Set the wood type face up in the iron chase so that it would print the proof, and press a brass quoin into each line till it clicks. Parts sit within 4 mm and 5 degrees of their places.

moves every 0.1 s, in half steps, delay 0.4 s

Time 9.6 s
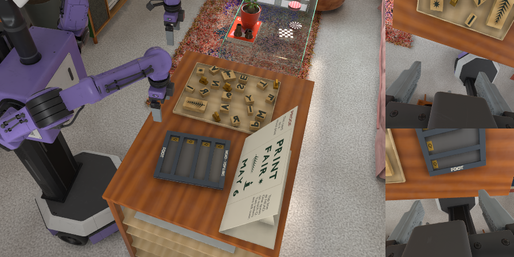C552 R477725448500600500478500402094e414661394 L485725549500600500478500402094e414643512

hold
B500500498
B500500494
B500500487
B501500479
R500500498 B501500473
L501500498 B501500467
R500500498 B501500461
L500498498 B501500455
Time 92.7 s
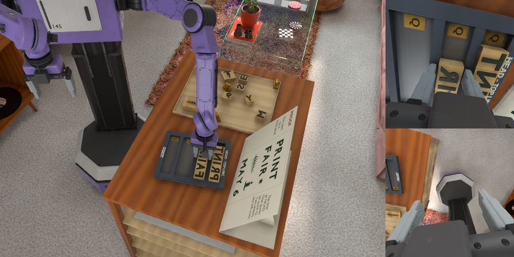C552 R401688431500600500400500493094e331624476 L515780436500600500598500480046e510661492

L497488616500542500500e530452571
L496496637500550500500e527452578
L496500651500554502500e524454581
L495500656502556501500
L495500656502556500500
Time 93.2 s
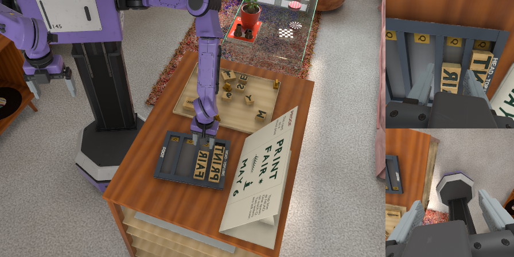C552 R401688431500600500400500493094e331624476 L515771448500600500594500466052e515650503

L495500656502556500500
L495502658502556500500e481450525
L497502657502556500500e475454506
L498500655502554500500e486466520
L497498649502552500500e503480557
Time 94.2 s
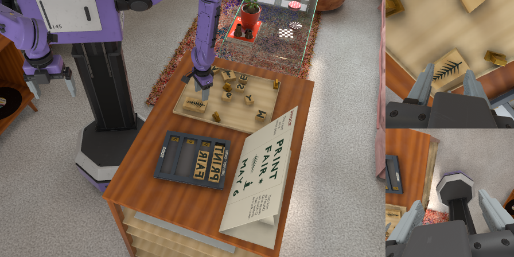C552 R401688431500600500400500493094e331624476 L515770514500600499538499408052e516632528

L498500568502526500500e499498506
L498500568500524500500e499500502
L498500566500524500500e500500502
L499500570500526500500e503504503
L498500587500532500500e506508507
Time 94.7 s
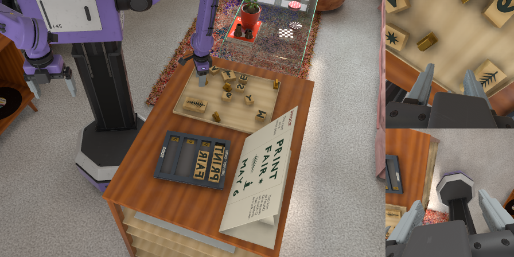C552 R401688431500600500400500493094e331624476 L514770531500600500518500402052e517632535

L497498599500538500500e508512508
L494498592500534502500e509516504
L495498571500526502500e509516496
L497500540
L500500516
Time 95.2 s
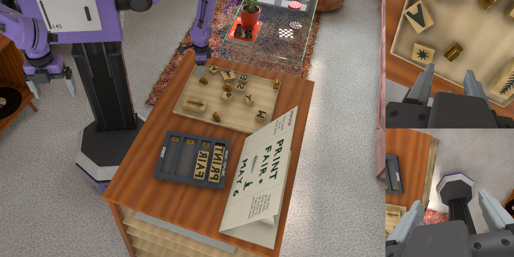C552 R401688431500600500400500493094e331624476 L514770546501600500498500400052e517632537

L500500502500502500500
hold
hold
L507514494502498500500e507516488
L513530487502494500500e516532480
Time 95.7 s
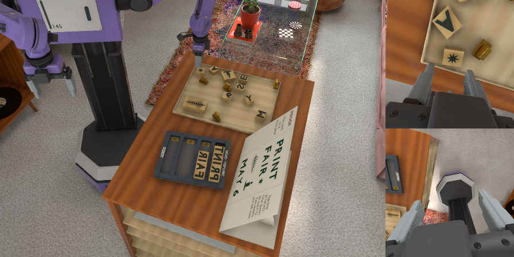C552 R401688431500600500400500493094e331624476 L513770560500600500481500402052e519635537

L513544487500494500500e522548474
L506548492e523556478
L502548500e522556480
L500542500e518550481
L500530500e512536491
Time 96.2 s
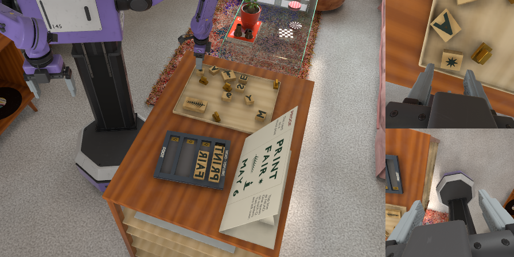C552 R401688431500600500400500493094e331624476 L515775559500600500483500401052e521639534

L500518500
hold
L500504502500500500460
L500500500500500500460
L500500500500500500460
